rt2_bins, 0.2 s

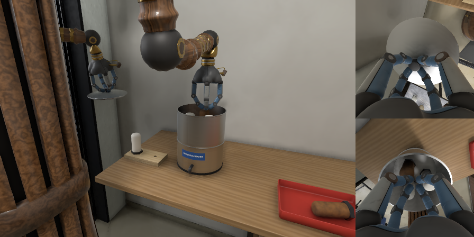R 580 -202 285, 0 -1 -100, -94 -35 0, 16, tips 0 -18 177, 18 0 177, 0 18 177, -18 0 177. L 552 408 321, 31 11 -94, -37 -90 -23, 27, tips 0 24 176, 23 0 176, 0 -23 176, -24 0 176. Camera -273 -526 518, 83 46 -31, 49 -87 0

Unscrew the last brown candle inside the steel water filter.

0 143 138 124 128 129 137 237 128 127 128 128 128 128 128 128 128 128 128 128 128 128 128 128 128 128 239 128 128 128 128 128 128 128 128 128 128 128 128
